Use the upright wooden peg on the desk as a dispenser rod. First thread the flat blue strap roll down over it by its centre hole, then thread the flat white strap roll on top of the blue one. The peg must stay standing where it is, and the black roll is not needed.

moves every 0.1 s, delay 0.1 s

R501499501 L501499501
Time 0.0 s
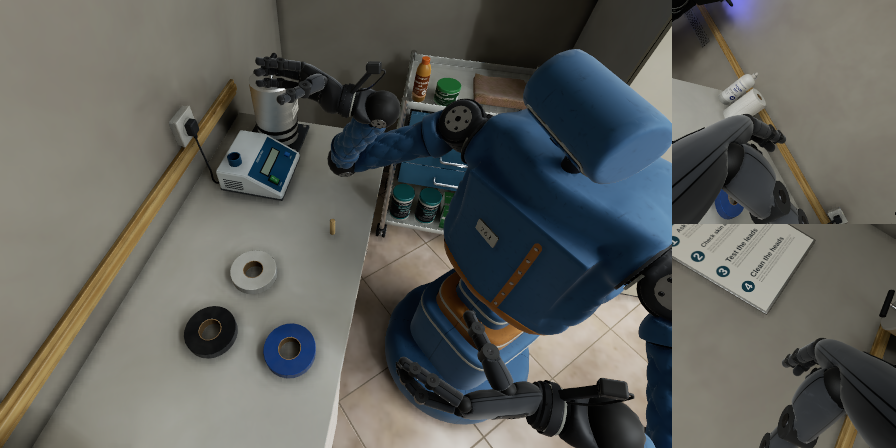C553 R471603412411483458457500590096t517487622i529606624m506607625r482607621e509680442 L537630295446498584583486553096t517513622i529394624m506393625r482393621e638683253

R502496501e502504489 L502496501
R503490501e506507470 L502490501e502489500
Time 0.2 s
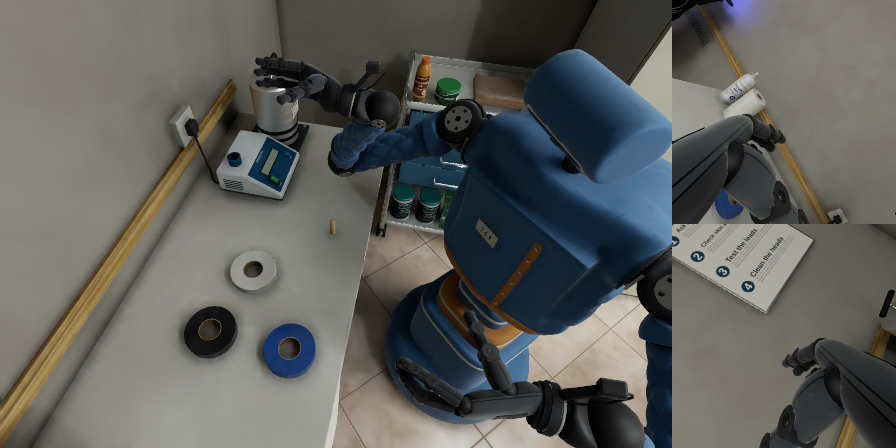C553 R471603412411483458457500590096t517487622i529606624m506607625r482607621e509680442 L537630296446498584583486553096t517513622i529394624m506393625r482393621e638683253

R503482501e512504459 L503482501e504480500
R503477501500500501500e516497457 L503477501e504475501
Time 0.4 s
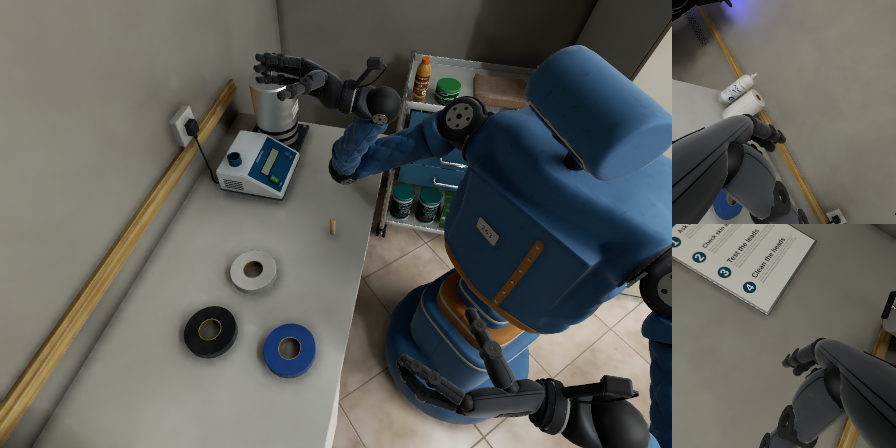C553 R472600412411483457457500590096t517487622i529606623m506607625r482607621e510681436 L537627296446498584583486553096t517513622i529394624m506393625r482393621e638680253

R502473502e515489456 L502473501500500501500e502473501
R501474501e514485462 L501474501e500474501
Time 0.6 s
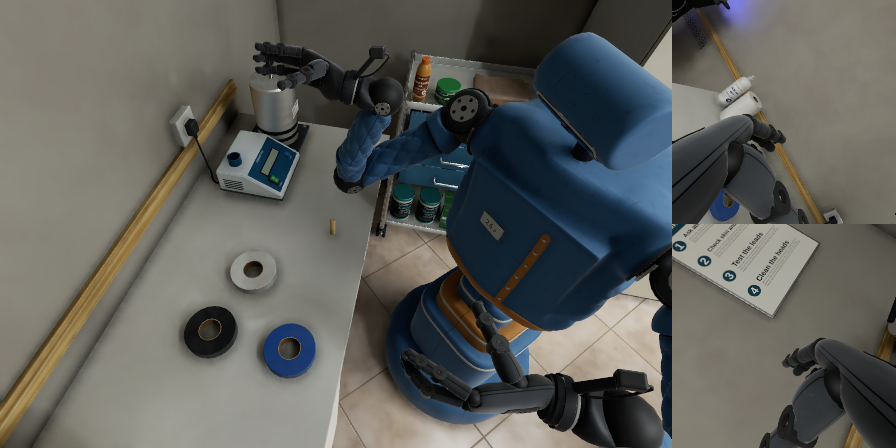C553 R472595412411482457457499590096t517487622i529606623m506607625r482607621e513680426 L537622296446498584584487553096t517513622i529394624m506393625r482393621e639675253

R501478500e514485472 L500478500e501476502
R501480501e515486478 L500480500e501478502
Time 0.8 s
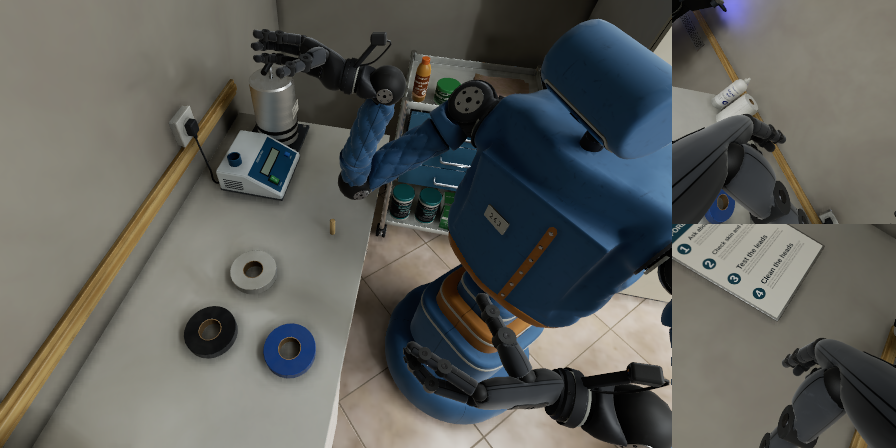C553 R472589412411482457457499590096t517487622i529606623m506607625r482607621e516676418 L537616296446498584584487553096t517513622i529394624m506393625r482393621e639669253

R500481501e515485479 L501480501e501479503
R500480500e515483477 L501479501e501478502
